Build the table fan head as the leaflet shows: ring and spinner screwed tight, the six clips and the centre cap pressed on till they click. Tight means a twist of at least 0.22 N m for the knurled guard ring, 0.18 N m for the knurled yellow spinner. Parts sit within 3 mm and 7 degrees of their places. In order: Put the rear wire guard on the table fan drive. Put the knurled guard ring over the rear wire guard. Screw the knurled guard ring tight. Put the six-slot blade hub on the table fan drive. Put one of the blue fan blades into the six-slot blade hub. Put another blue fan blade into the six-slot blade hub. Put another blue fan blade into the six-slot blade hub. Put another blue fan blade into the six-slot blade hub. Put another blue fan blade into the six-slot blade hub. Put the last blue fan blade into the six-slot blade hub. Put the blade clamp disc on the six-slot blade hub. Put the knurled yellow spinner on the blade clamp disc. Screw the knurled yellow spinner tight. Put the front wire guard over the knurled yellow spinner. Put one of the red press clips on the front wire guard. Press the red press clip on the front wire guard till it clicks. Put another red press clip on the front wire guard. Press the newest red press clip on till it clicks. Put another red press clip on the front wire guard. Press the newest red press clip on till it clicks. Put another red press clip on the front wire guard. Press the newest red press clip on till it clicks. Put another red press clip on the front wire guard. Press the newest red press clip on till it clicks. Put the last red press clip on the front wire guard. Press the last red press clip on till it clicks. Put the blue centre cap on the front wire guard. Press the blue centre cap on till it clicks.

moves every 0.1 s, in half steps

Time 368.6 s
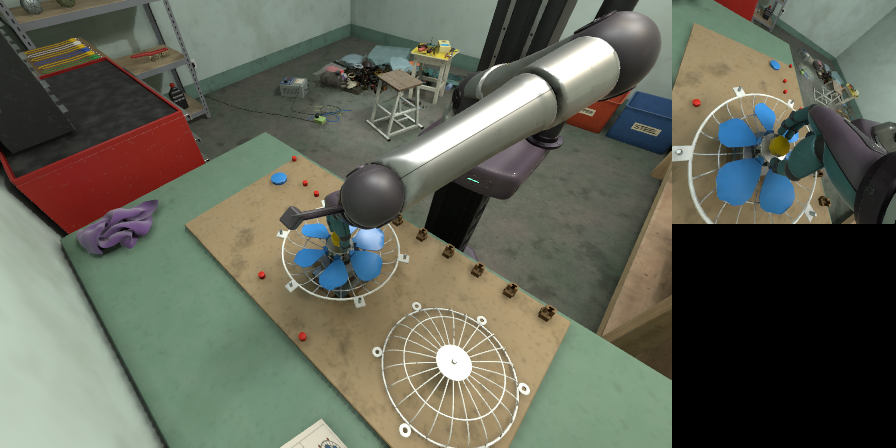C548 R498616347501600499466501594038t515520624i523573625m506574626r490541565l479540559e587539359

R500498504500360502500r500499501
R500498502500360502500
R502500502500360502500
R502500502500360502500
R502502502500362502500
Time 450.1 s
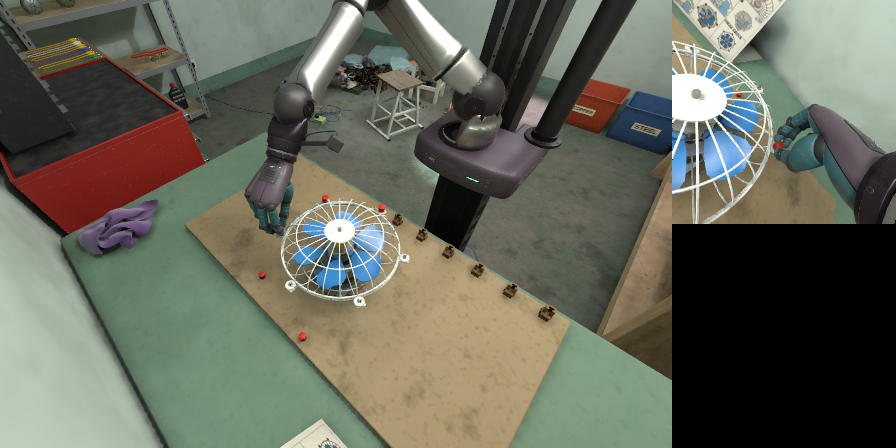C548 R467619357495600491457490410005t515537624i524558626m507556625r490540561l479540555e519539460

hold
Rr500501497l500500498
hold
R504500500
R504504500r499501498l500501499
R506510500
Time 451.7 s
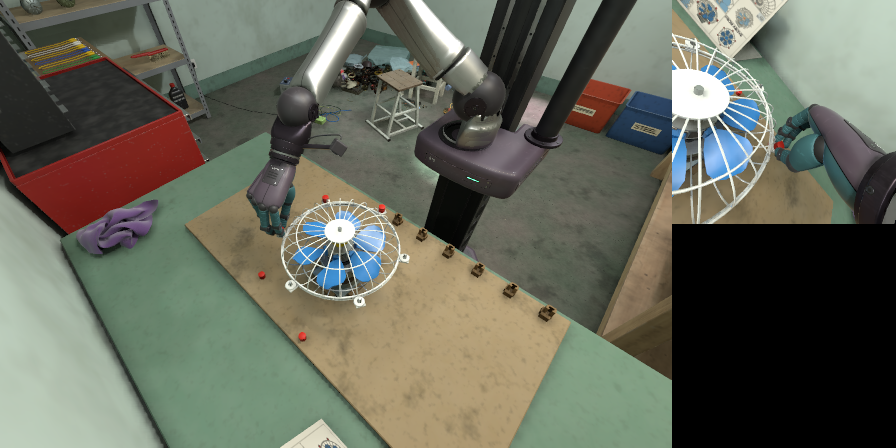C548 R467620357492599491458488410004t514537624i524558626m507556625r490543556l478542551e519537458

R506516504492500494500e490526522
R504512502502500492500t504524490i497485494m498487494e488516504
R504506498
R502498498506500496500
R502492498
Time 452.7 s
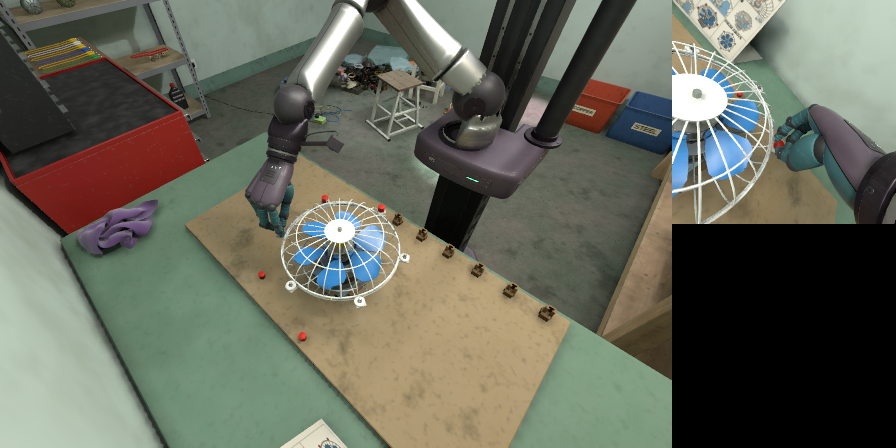C548 R467619357496600491457490410000t515539623i526558626m505546621r490543556l478542551e518540460

R502494500t503524489i494480492m501501501
Rt503523490i494484494m500496498
hold
Ri497480492
hold
hold
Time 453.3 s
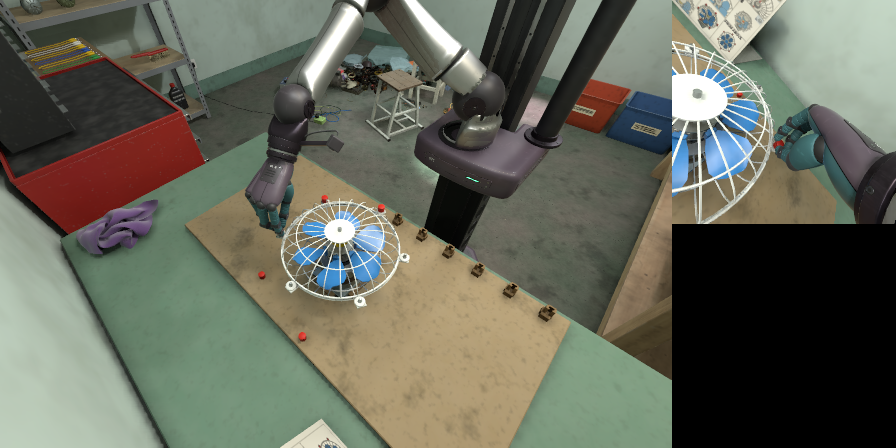C548 R467619357496600491457490410000t515540623i525559627m505547621r490543556l478542551e518539460

Rt501513495i497489497m500497499
Rt500501500i499500500m500499500
Rt500498500i499503500m500502500
Rt500497500i500505500m500505500
Rt500492499i500509499m500513501r500499502l500499501
Rt500490500i499505499m500515503r500498504l501498503
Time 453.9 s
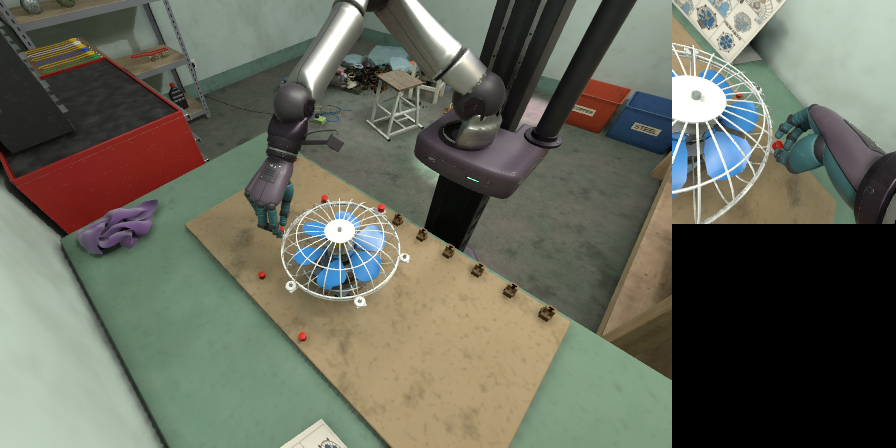C548 R467618357496599491457490410012t515534623i525567626m505554622r490543557l478541551e518539460

Rt500493501i499501499m501516504r500497505l501498506
Rr500499506l500499504
Ri500498499m501503501
Rm501499500r500501503l500500502
R502494500i500499500r500500502
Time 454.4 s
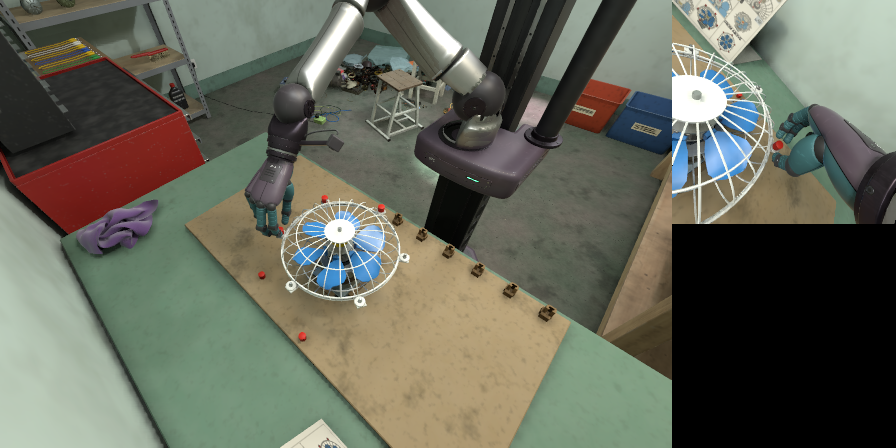C548 R467619357496600491457490410022t515528624i524565625m506565625r490541564l478540557e518539460

R502486500r500500502
R502476500l500500501
R502472502r500499501
R502476502l501500501
hold
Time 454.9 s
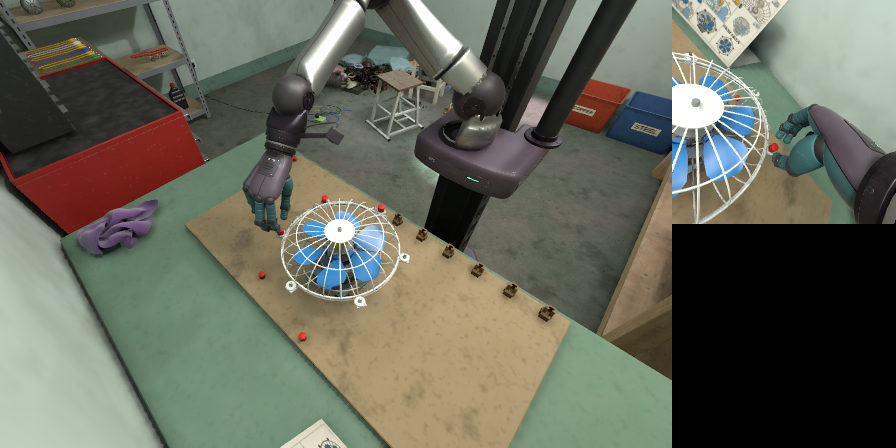C548 R467615357496600491457490410022t515528624i524565626m507565625r490540566l478540558e520538461

R502492500
Rl500499501
hold
hold
R484496490502494500500t500498500i500502500m500502500
R468494477502490500500
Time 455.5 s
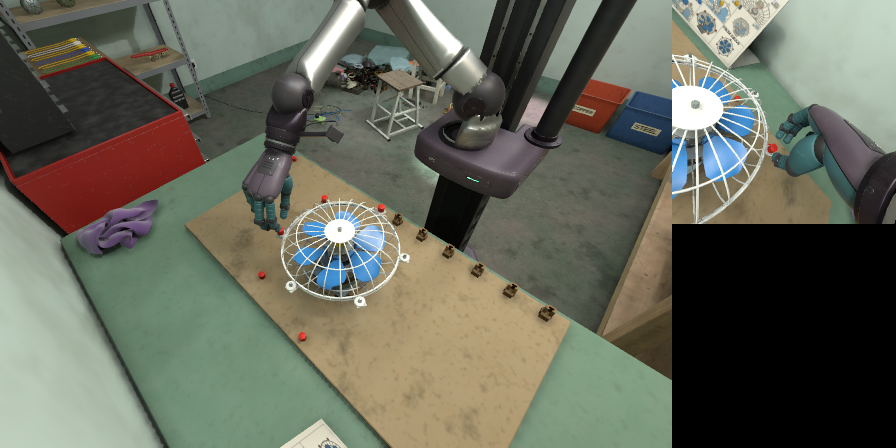C548 R466614357496600491457490410022t515528624i524565626m507565625r490540566l479539560e519538461

R453496467502484498500
R451504465504482498500
R456528469506474498500
R464558473508466498500
R470592478508456498500e437616465
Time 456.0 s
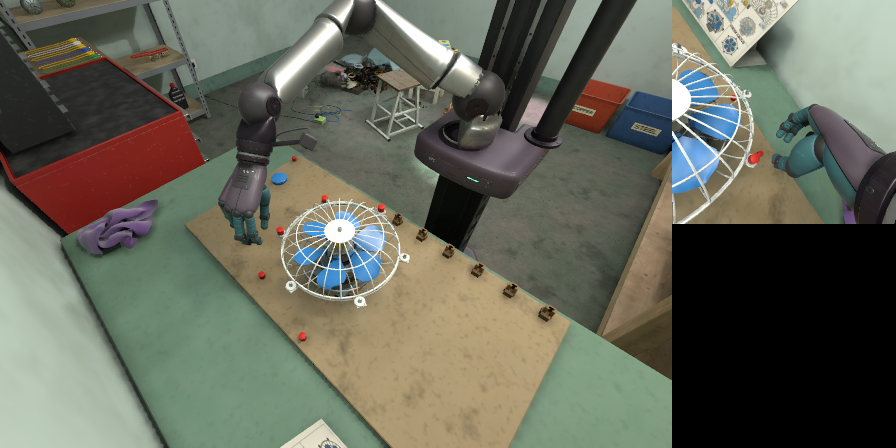C548 R458616351498600494469493405025t515526624i524567626m507567625r490540566l479539560e508552454

R476612482510452498500e441624459
R480612486508458500500
R486598490506468500500
R492572492504482500500
R496550496502490500500
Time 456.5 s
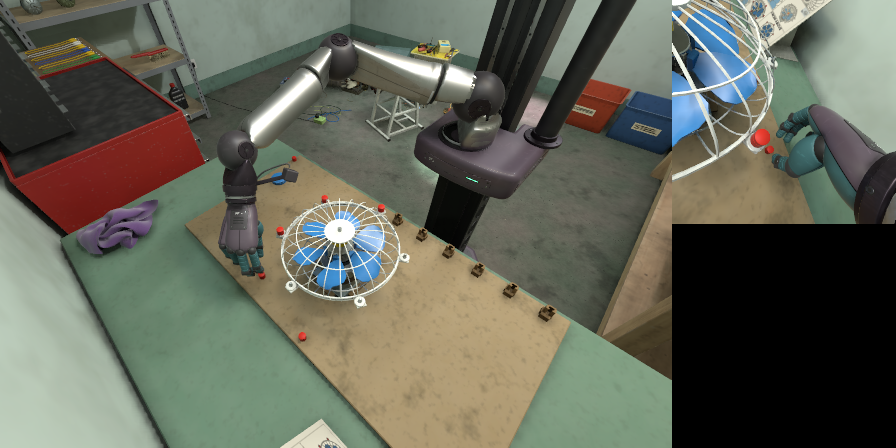C548 R453637347500600499497499400025t515526624i524567626m507567625r490540566l479539560e499572447

R498526498
hold
hold
hold
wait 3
R502512498
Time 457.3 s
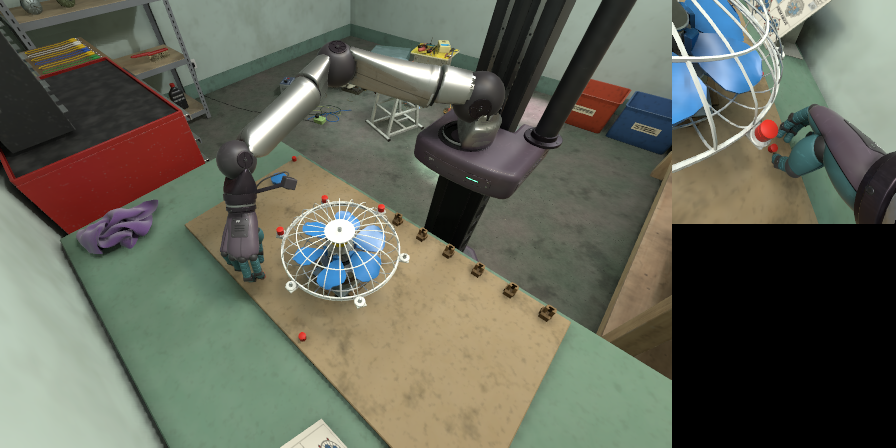C548 R452642347500600500500500400025t515526624i524567626m507567625r490540566l479539560e498575446

R500526498
R500536498
R500534498500502502500
hold
R502510500
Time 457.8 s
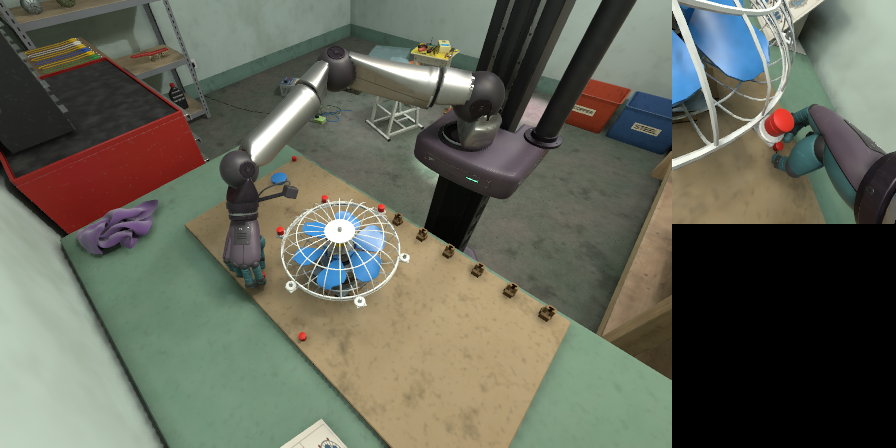C548 R452648346500600500500500400025t515526624i524567626m507567625r490540566l479539560e498577445

R502502500500500500500
hold
hold
hold
Rt500506500i500494500m500495500
hold
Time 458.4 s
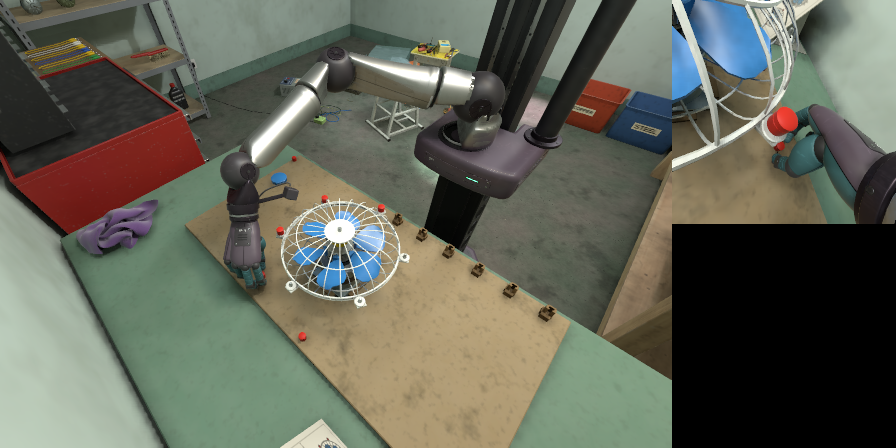C548 R452648346500600500500500400023t515527624i524566626m507566625r490540566l479539560e498578445

Rt500506500i500494500m500495500
Rt500505500i500494500m500495500
Rt500505500i500494500m500495500
Rt500505500i499494500m500495500
Rt500500499i499499499m500495500
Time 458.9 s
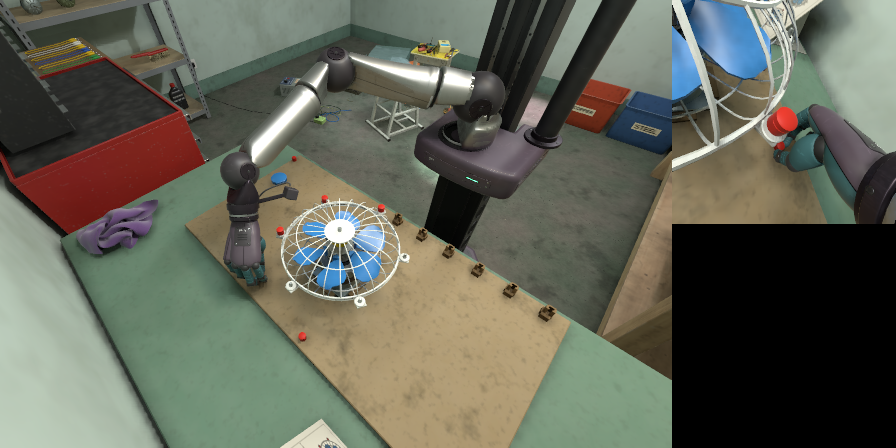C548 R452648346500600500500500400009t514534625i525558626m507558625r490540566l479539560e498577445

Rt501503499i499496499m500499500
Rt501509497i499495498m500499498r500500499l500500499
Rt501512497i499494498m499499498r500500497l501500497
Rt501510497m499498498
Rm500497499r500500497l501501497
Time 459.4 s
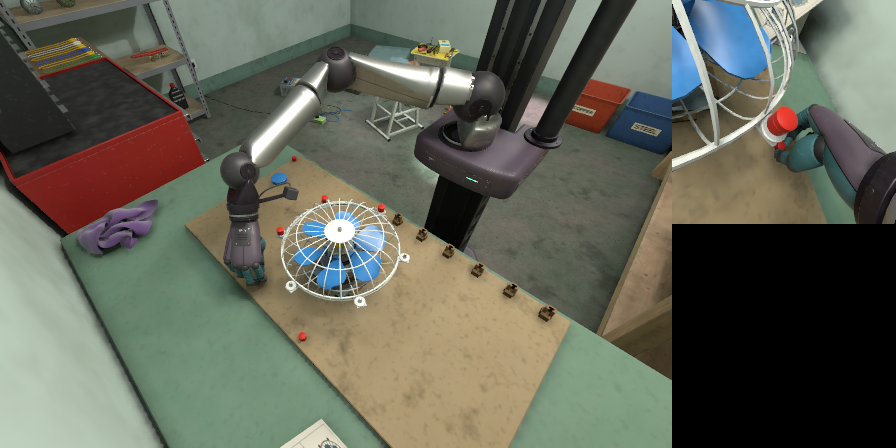C548 R452648346500600500500500400007t514535624i524557626m506558625r490540563l479539557e498578445

Rr500500497l501501497
Ri499494498
Rt502509498m500496499r500500497l500500498
Rl500500498
R502496500r500501497
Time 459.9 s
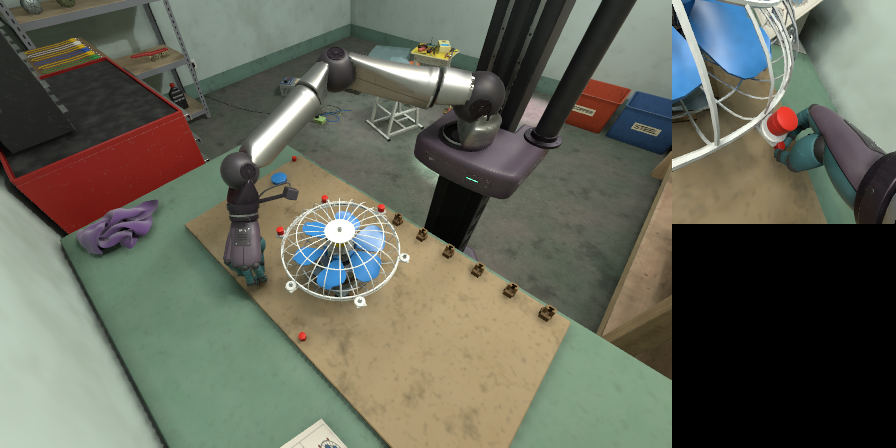C548 R452648346500600500500500400007t514535624i525557626m507557625r490540559l479540554e498578445

R502486500l500501498
R504472498500498500500
R510450494500492500500e502486498
R514430488500484500500r499501499l500501499e502482492
R520402482500472500500e502474480
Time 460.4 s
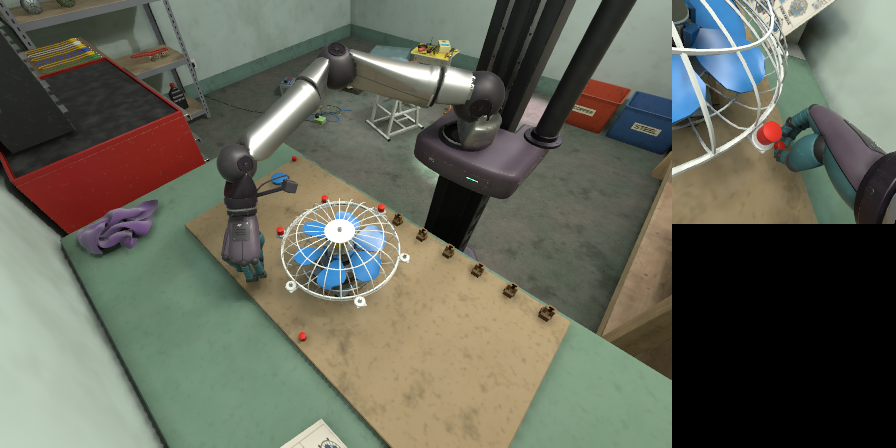C548 R453642345500600500503500400007t514535625i525557626m507557625r490541557l479541552e498575445

R526380476500462500500e501470466
R532370473500450500500t502509497r500502499
R537374469500444500500
R541398465500448500500
R549422457500456500500
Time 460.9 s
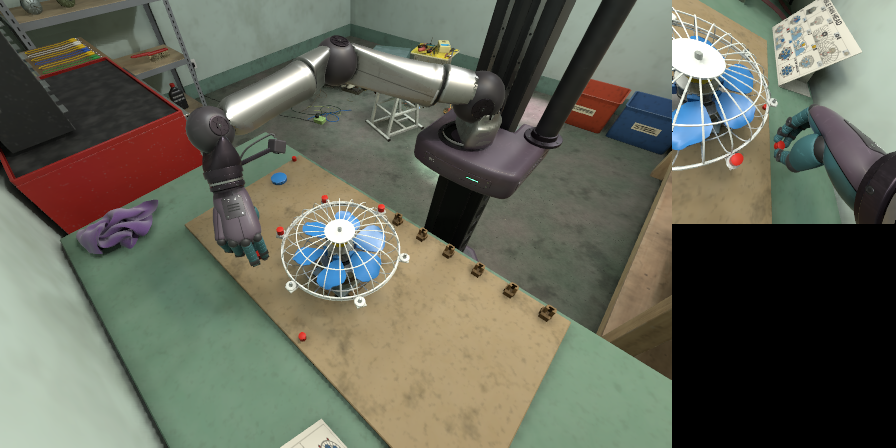C548 R458620340499600500532500405007t514535624i525557626m507557625r490543556l478542551e498569435

R559456449500464500500
R565480441500468500500
R565500441502474500500e499508446
R559508445502480500500
R547510459
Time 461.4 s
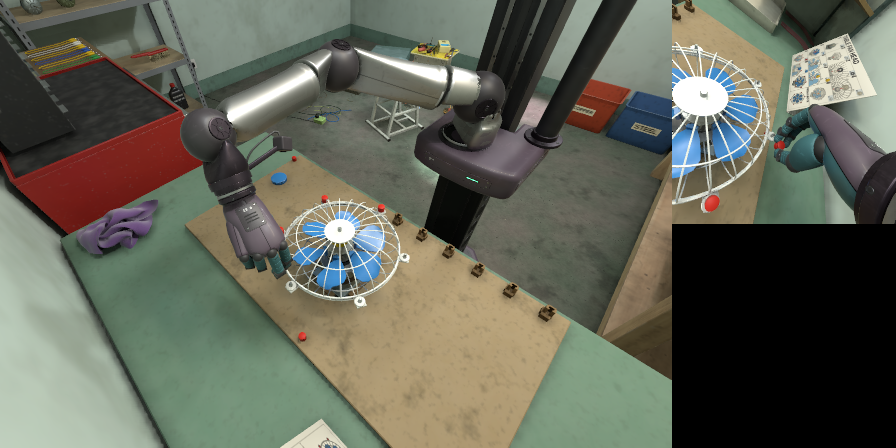C548 R471613328499600500555500417007t514535624i525557626m507557625r490543556l478542551e498568424

R534506471500494500500
R520502486
R510500494
hold
hold
hold
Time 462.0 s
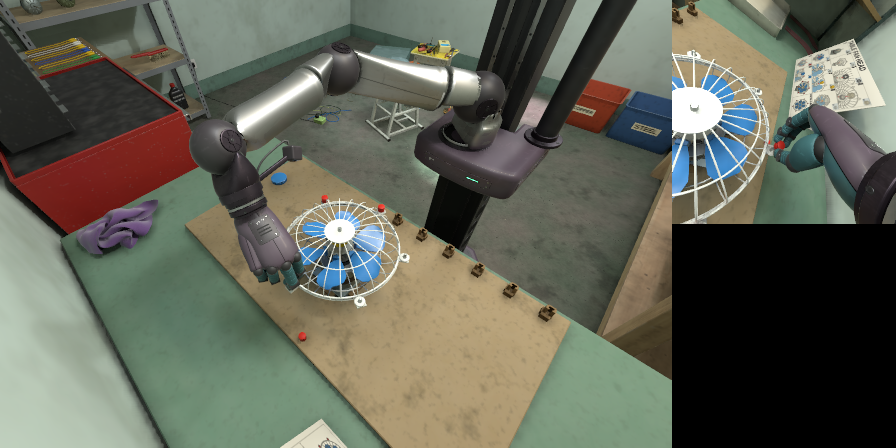C548 R475614324499600500558500418007t514535624i525557626m507557625r490543556l478542551e499568422

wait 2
R502510500498500500500
R500522500496500500500
R500526502t503509498m499496498
R500522502
R502516502
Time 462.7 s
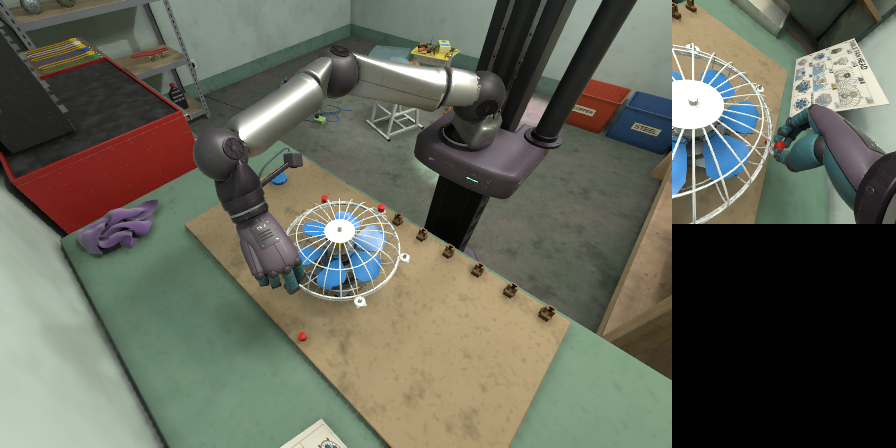C548 R475618324500600499558499418007t515535625i525557626m506557625r490543556l478542551e498570423

R502514502
hold
hold
Rt501510497
hold
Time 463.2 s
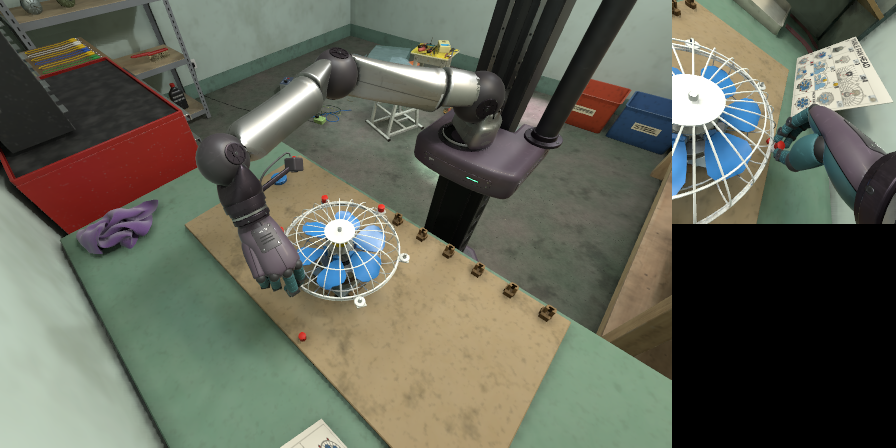C548 R475619324500600498558499418006t515535625i525557626m506556625r490543556l478542551e498571423

hold
hold
hold
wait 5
Rt500505498i499497499m500499499
Rt501500500i500499500m500499500
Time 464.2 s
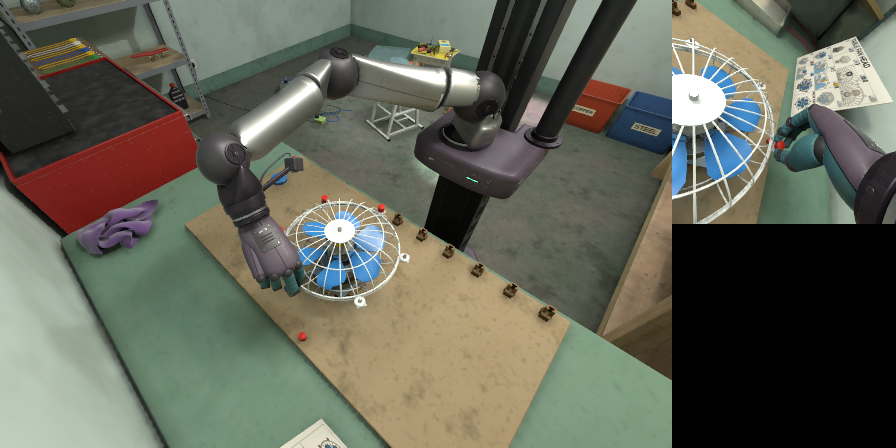C548 R475619324500600499558499418007t515535625i525557626m506557625r490543556l478542551e498571423

Rt500498500i500502500m500502500
Rt500496500i500504500m500504500
hold
Rt500498500i500503500m500502500
Rt501500500r500499502l501498503
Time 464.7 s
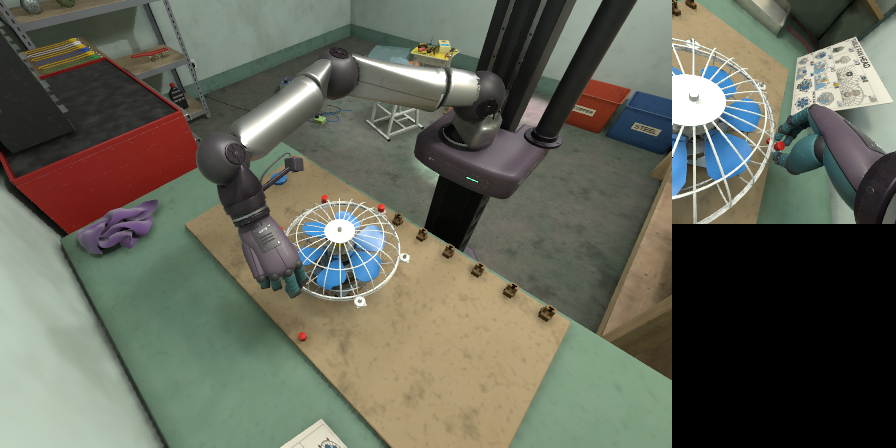C548 R475619324500600499558499418015t514531625i525561626m506560625r490543556l478542551e498571423

Rt501501500i499500500r500498506l500498505
Rr500499504l500499504
Rt500501500m500501501r500497504l500500502
R502498502498500498500r500498504l500500502
R500496504492500494500
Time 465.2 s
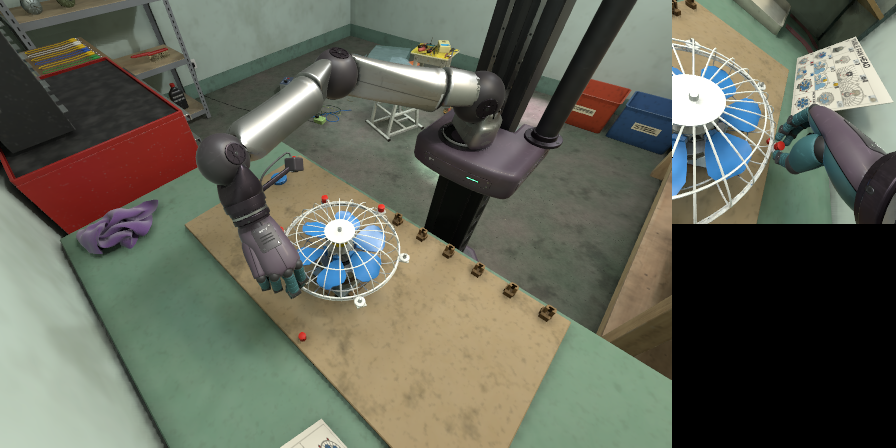C548 R475619324500600498558499418014t515532625i524561626m506561625r490539563l478540556e498571423

R500496506488500492500
R498496506488500492500r500501502l501500502
R500498504490500494500
R502498502
Rl500500501
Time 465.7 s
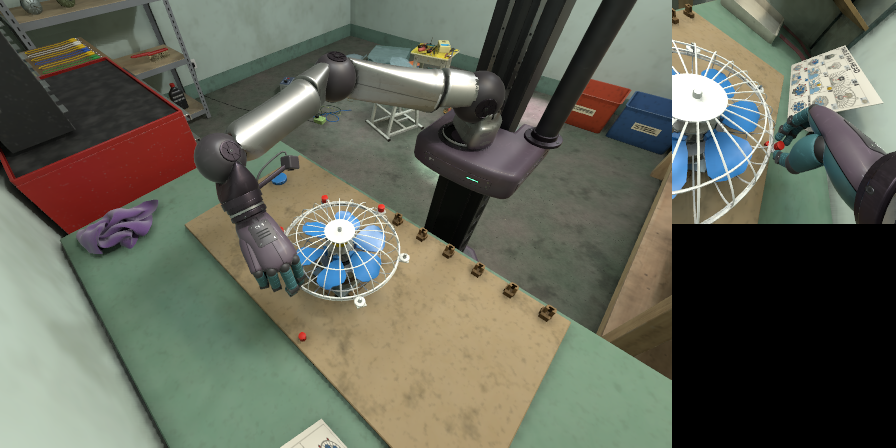C548 R475619325505600492557490419014t515532625i524561626m506562626r490540566l479540559e497574426

hold
R502498502
hold
Rt500506500i500493500m501495500
hold
Rt500506499i500492499m500494499
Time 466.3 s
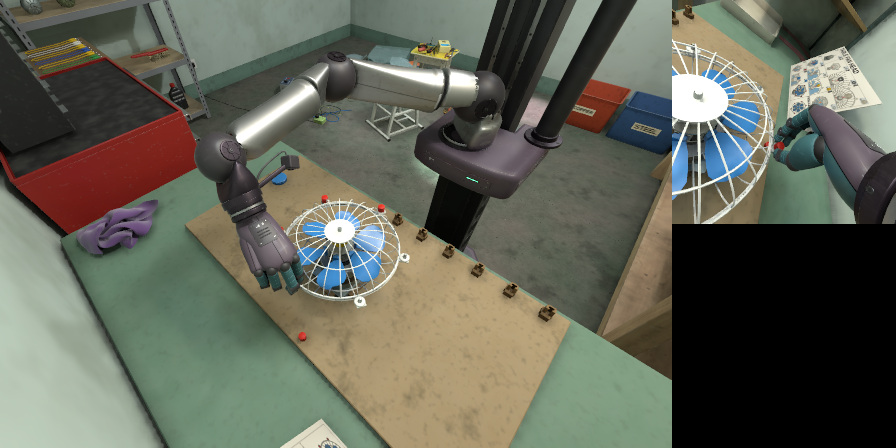C548 R475619325505599491557490419009t515535625i524558627m507559626r490540566l478540559e497574426

Rt500506498i499495498m499496498
Rt502516494i498492496m499492496r500500498l501500498
Rt503526489i497488494m499488493r500500497
Rt503527488i497487494m499487493l501500497
Ri496487495r500500497
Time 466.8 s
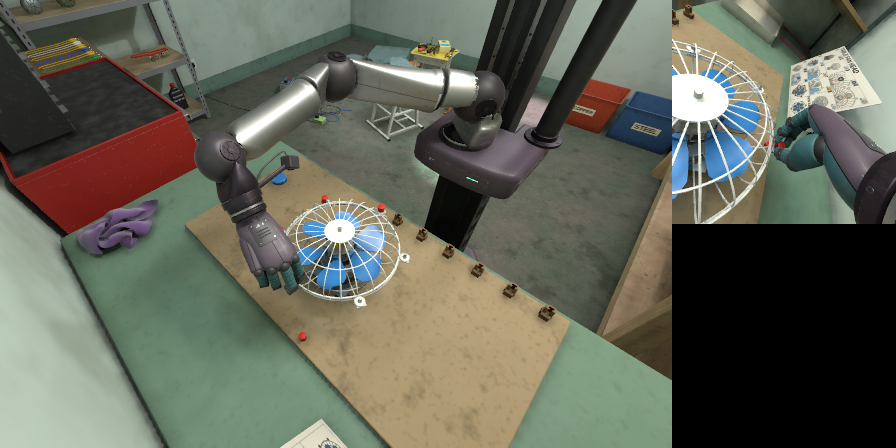C548 R475619325505599491557490419003t516538624i525555625m505558625r490540563l479540557e497574426

Rr500500497l500500498
Rm501486493r500500497l500500498
Rt501523490i497486494r500500497l500500498
hold
Rm500487494r500501497l500501498
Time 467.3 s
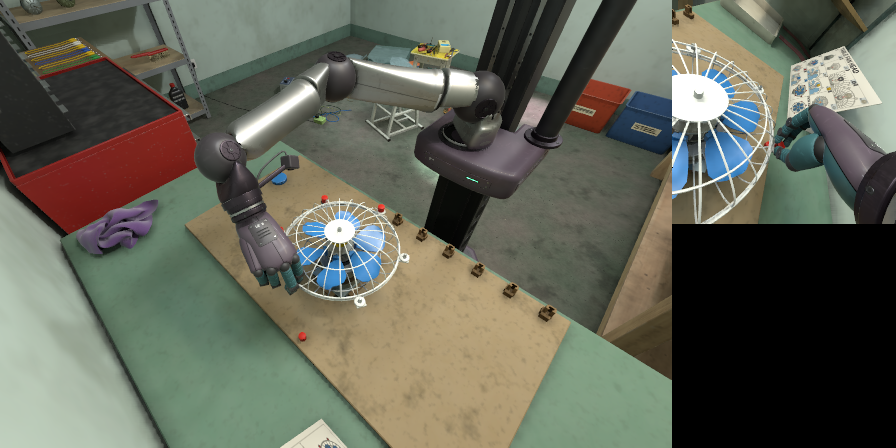C548 R475619325505599491557490419004t516538624i524555625m506558625r490540559l479540554e497574426

R502502502
R504508502
R504512504m499486493r499501499l500501499
R504516504
R504518504502500496500
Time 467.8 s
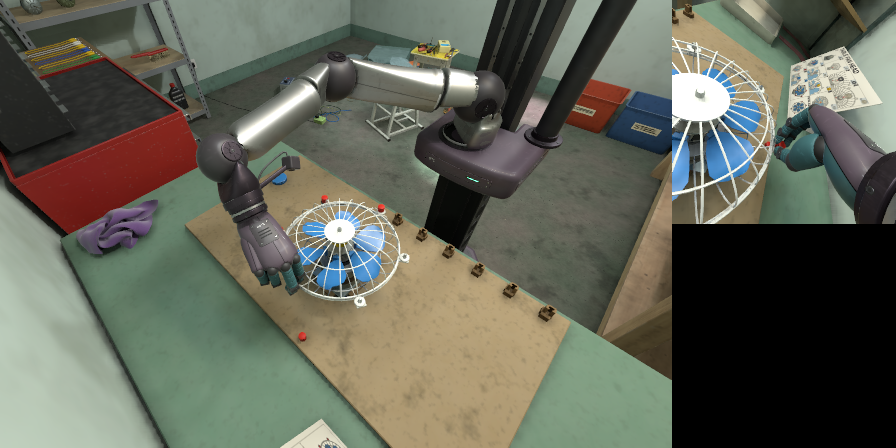C548 R475620325505599490557490419003t516539624i524555625m506559625r490541557l478541552e497574427

R502518502506500492500r500501499l500501499
R502516500510500494500
R506514500510500506500
R508514502504498512500
R508514506492498514500e498506530
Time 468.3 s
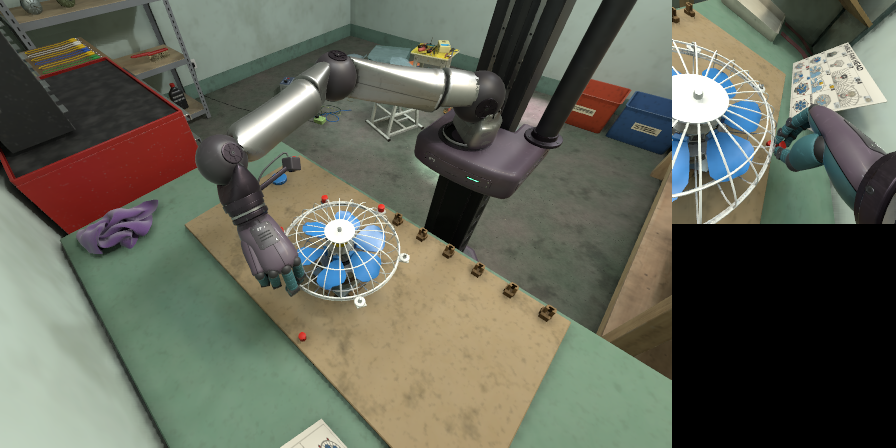C548 R475620325504600494557493418003t516538624i524554625m506559625r490542556l478542551e497573425

R504514508488498504500t501524490i497489496r500501500e495524532
R500514508488500492500
R500514504496500488500
R502514502504500492500
R502510500510500500500
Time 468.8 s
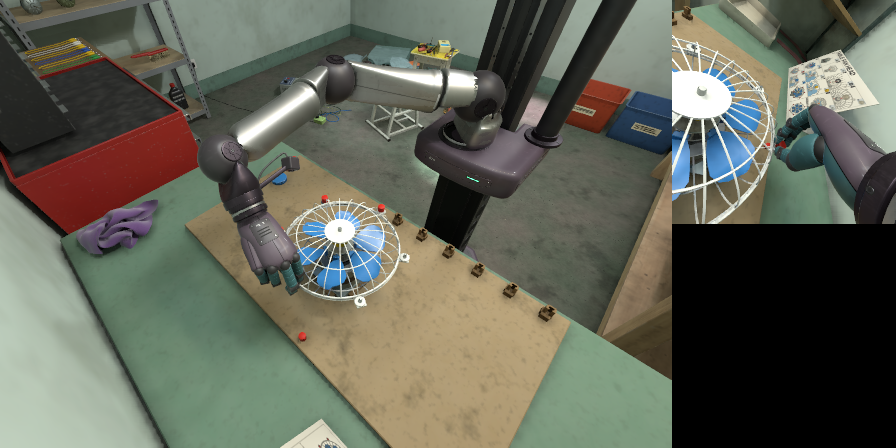C548 R475620325506599488557487419003t515539624i524555625m506559625r490543556l478542551e496576428

R502502498
R502498498
R502496498t501523490i497488495m500485493
R500494500
R500492500
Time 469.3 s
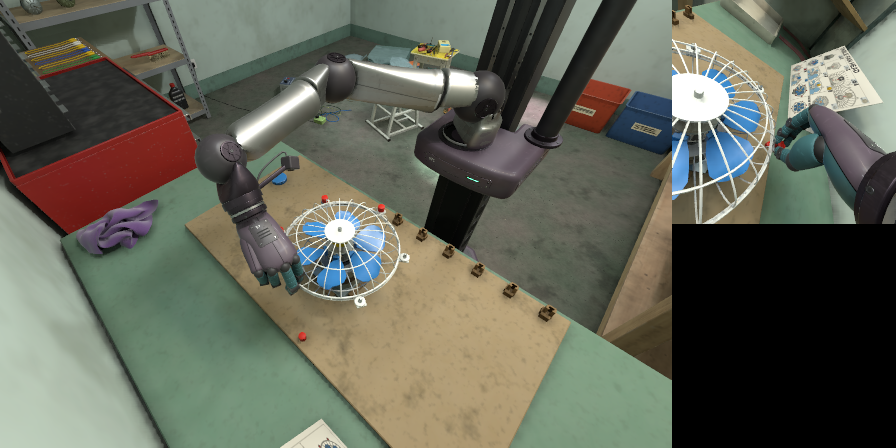C548 R475619325505599491557490418004t515538624i524555626m506559625r490543556l478542551e497574426

R502490500
hold
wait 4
Rt500512496i498494498m499492497
Rt500501500i500499500m500499500
Rt500498500i500502500m500502500
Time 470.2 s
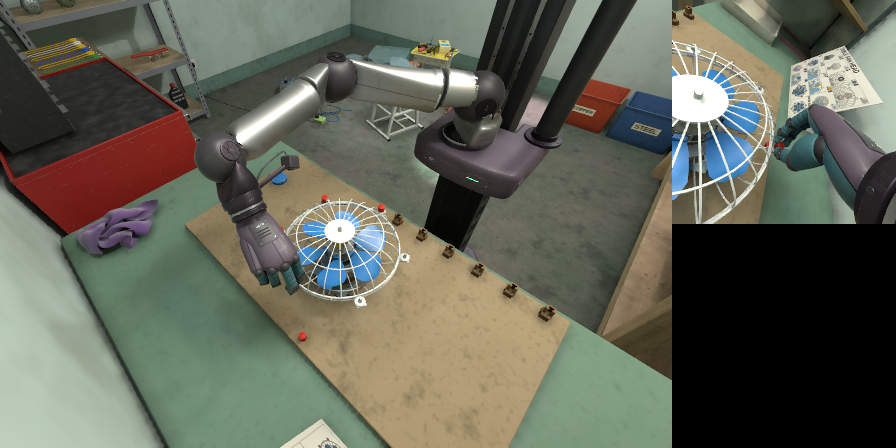C548 R475619325505599491557490418006t515537624i525556626m506559626r490543556l478542551e497574427

Rt500496500i500504500m501504500
Rt500493499i501509499m500508499r500499502l500499501
Rt500493500i499509500m500505500r500498504l501498505
Rt500496500i499505499m500502499r500499503l500499503
Ri499501500r500499506l501498505
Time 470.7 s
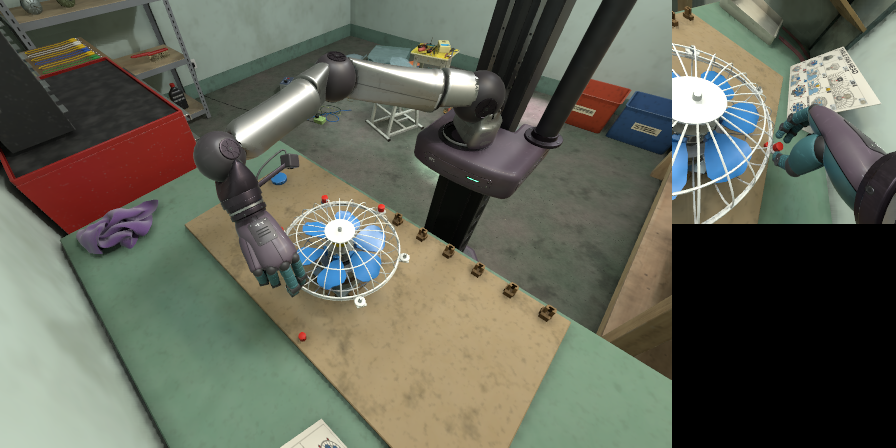C548 R475618325505599491557490418022t515529624i524565625m506566626r490541559l478541554e497574426

Rl500500503
Rr500499505l500500502
R502494502r500500502l500500502
R502484502r500500502
R502476500
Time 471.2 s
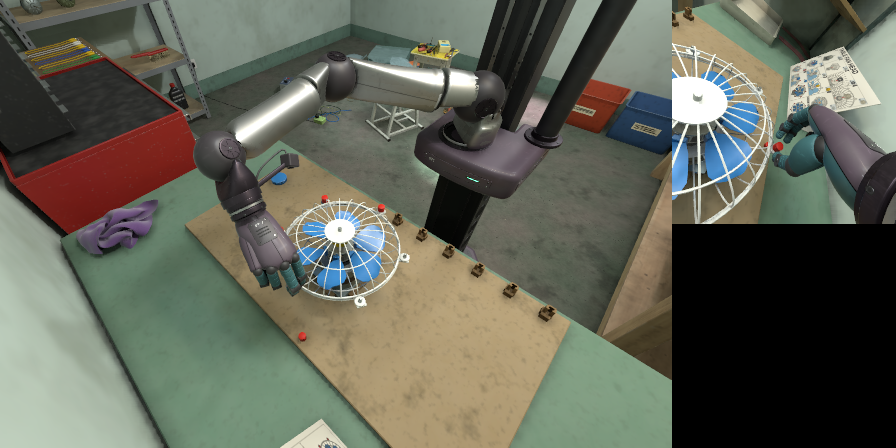C548 R475618325505599491557490418021t515529624i524565625m507565625r490540565l478540558e497573426

R502472500
R502478500l501499501
hold
hold
hold
hold
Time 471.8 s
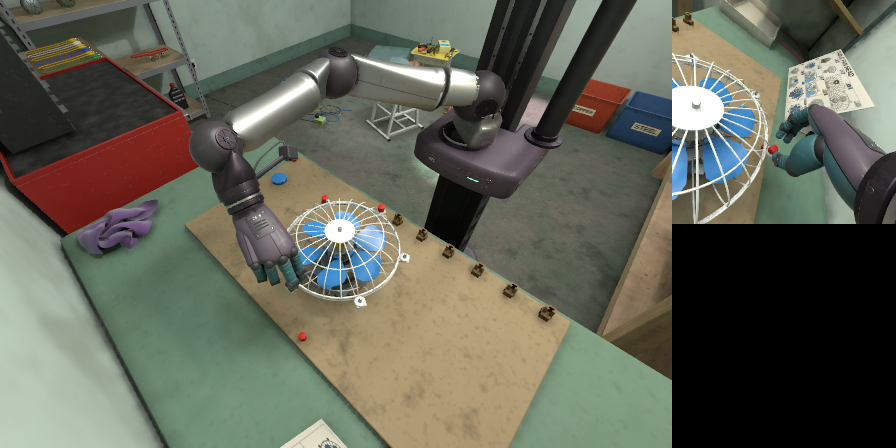C548 R475614325505599491557490419021t515529624i524565625m507565625r490540566l479539560e497572426

R506494482500494502500t500497500i500502500m500502500
R511492464502490502500
R513494448502486502500
R513506446504484502500
R513532454506476504500
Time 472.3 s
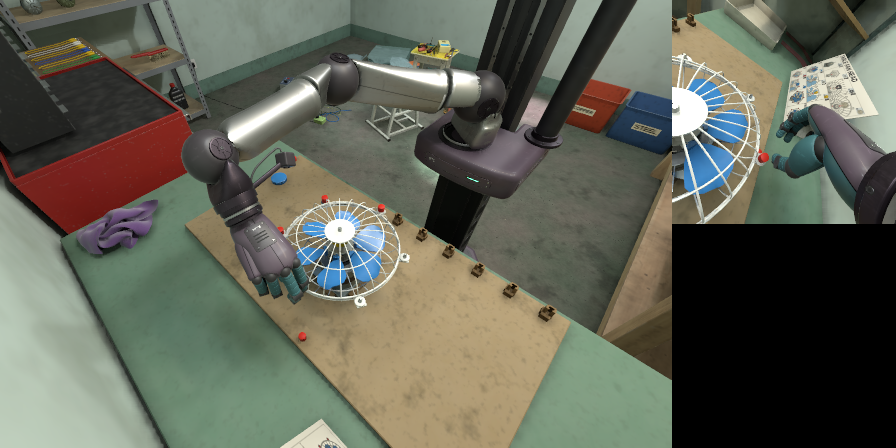C548 R476614318505600493562491422026t515526624i524567625m507567625r490540566l479539560e498572416

R511562462506466506500
R510592470508456508500e518556400
R508608474508452508500
R508608480506458508500
R506594486506468506500
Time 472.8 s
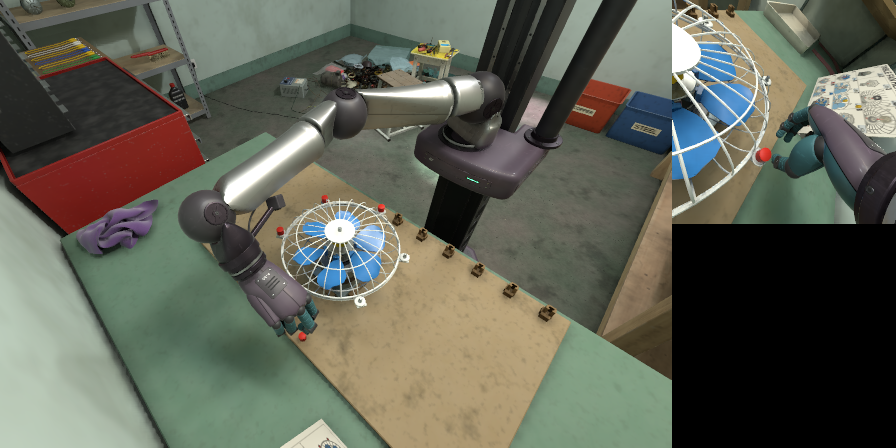C548 R478631311502600499582498443026t515526624i524567625m507567625r490540566l479539560e502582397

R506570490502482504500
R504548494502490502500
R502528498
hold
hold
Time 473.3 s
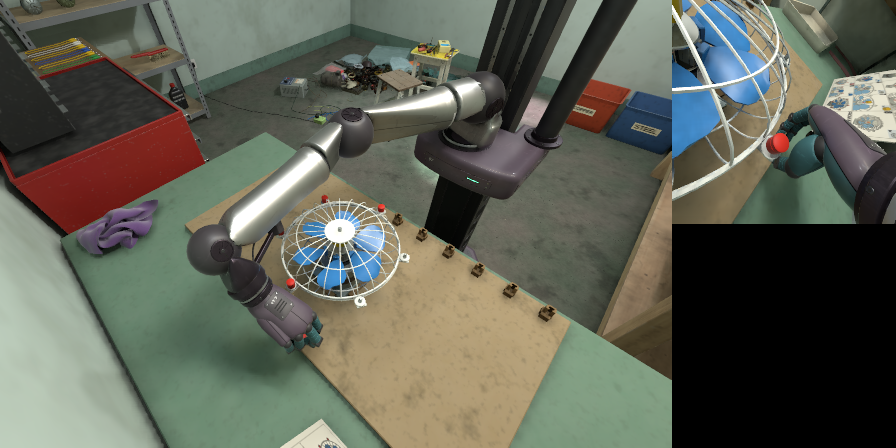C548 R478642310500600500587500450026t515526624i524567625m507567625r490540566l479539560e505587391

hold
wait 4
R502512502
R502526502498502500500
R502534502
R502532502
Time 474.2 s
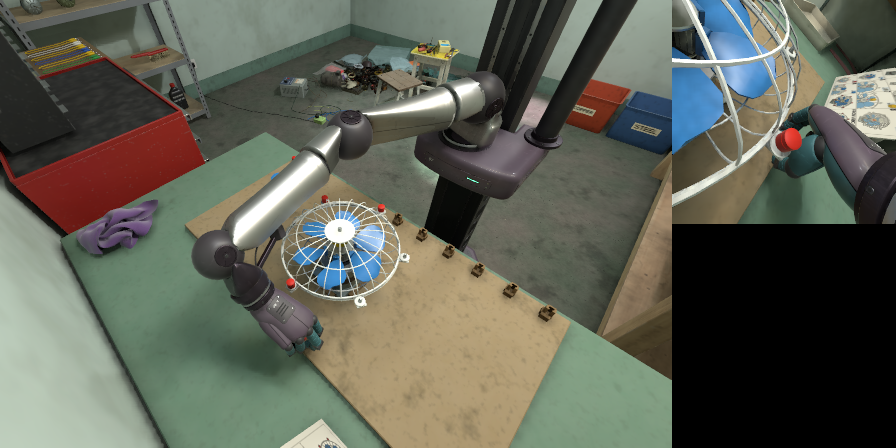C548 R478645310500600500586500450026t515526624i524567625m507567625r490540566l479539560e504588391

R502520502500500500500
hold
hold
hold
Rt500505500i500495500m500496500
hold
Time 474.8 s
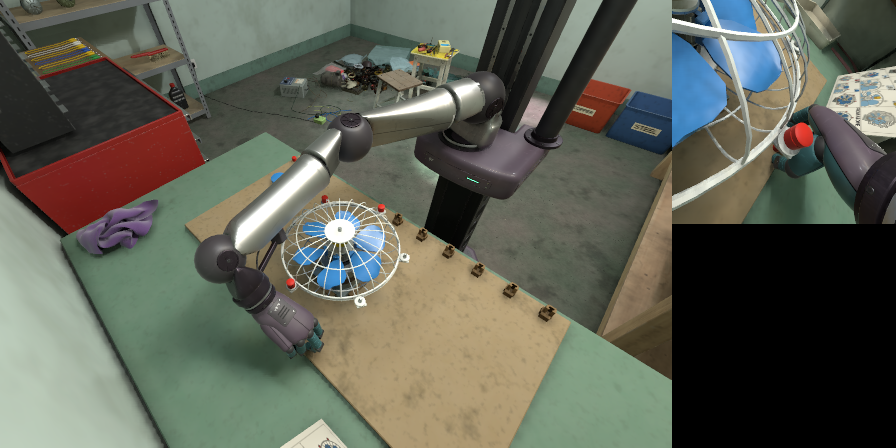C548 R478648310500600500586500450024t515527624i524566626m507566625r490540566l479539560e504590391

Ri500494500m500496500
Rt500504500i500494500m500496500
Ri500494500m500496500
Rt500503500i499494500m500495500
Ri499497500m500495500
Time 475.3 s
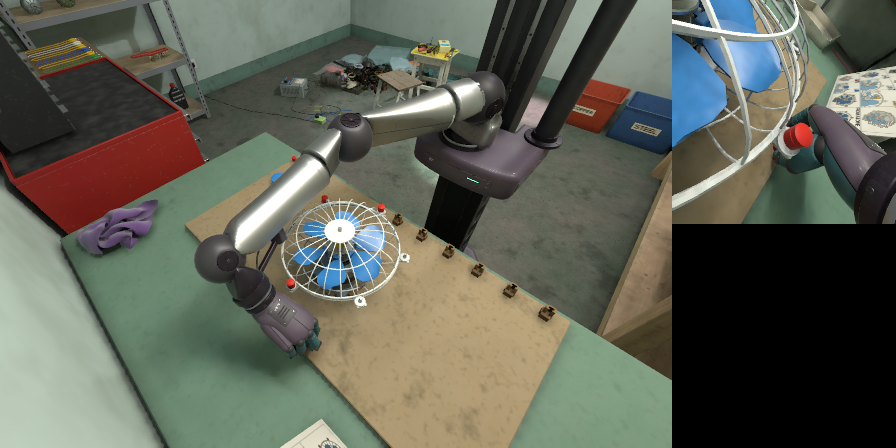C548 R478648310500600500586500450012t515532624i524558626m507560625r490540566l479539560e504590391

Rt500499500i499499499m500495500
Ri500500499m500495500
Rm500497500
Rt501507498i500496499m500500499r500500499
Rt501510498i499495499m500500499r500500497l500500498
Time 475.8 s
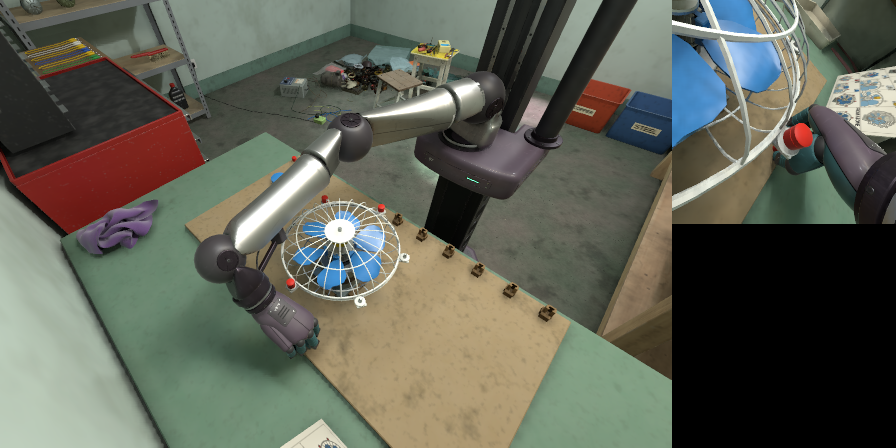C548 R478648310500600500586500450009t515531624i524557625m507555625r490540566l479539560e504590391

Rt500507498i499497499l500500497
Rt500505499i499496499r500500497
Rt501505499m499497499r500500497l501501498
Rt501506499l501501498
Rr500501497l500501498
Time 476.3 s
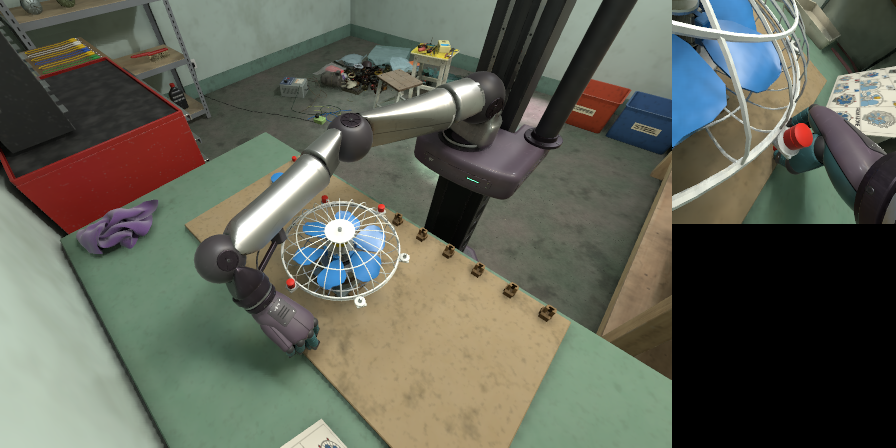C548 R478648310500600500586500450008t514533624i524556626m506555625r490540562l479539556e504590391

Rt501507498m500498499l500501498
hold
R502494502i499495498r499501498l500501498
R502484502
R506464504500496500500t501507498
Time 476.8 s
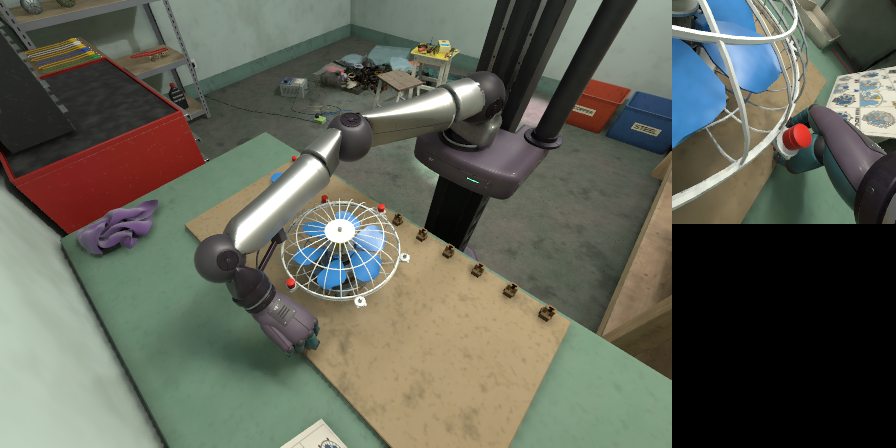C548 R478647309500600500586500450007t514533624i524556625m506555625r490542558l478541553e504589391

R512442504500492500500
R522416506500484500500
R528390508500476500500
R536376509500468500500e518446478
R540370509500462500500r500501499e527448466
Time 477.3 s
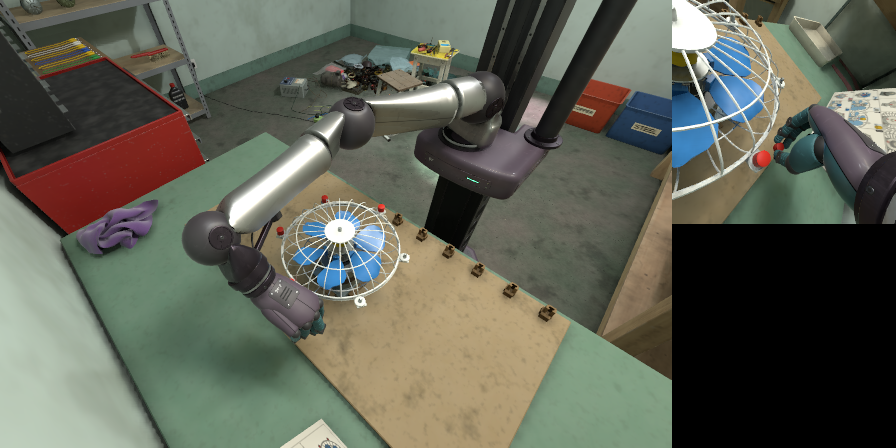C548 R482630310500600499592500460007t514533624i524556625m506555625r490542558l478541553e505580391

R546384511500462500500t502508498m500497499l500500499
R554404513500466500500
R564436515502470500500r500501499
R576466519502474498500
R580490519500480498500
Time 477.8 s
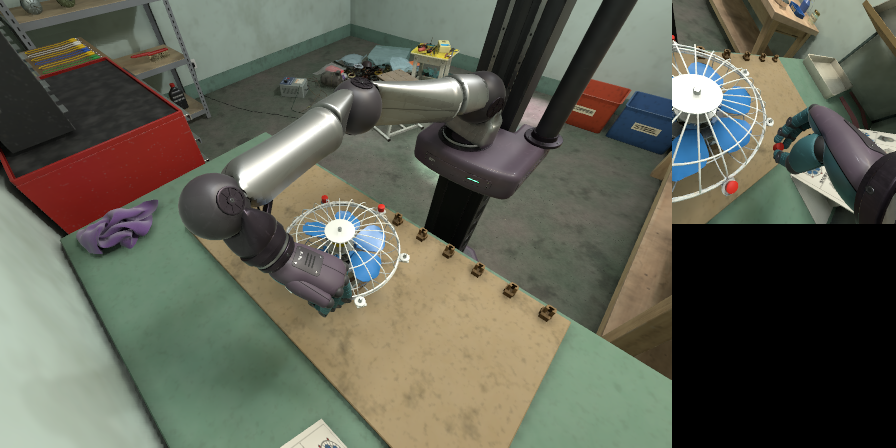C548 R493612313500600500599500484007t515533624i524556625m506555625r490543557l478541552e507571390

R578504519500484498500
R568508517
R554508513500494500500
R534506509
hold
